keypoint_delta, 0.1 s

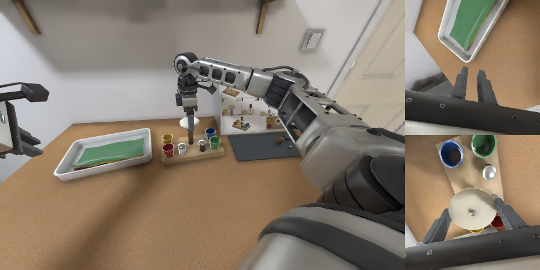R -51 290 463, -1 100 0, 19 0 -98, 79. L -389 210 228, -29 87 41, 50 50 -70, 18. Base. Head -35 38. Camera 431, 0 61 79, 100 0 0

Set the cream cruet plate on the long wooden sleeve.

R500506500501500495499501505 L500500500 B500500500
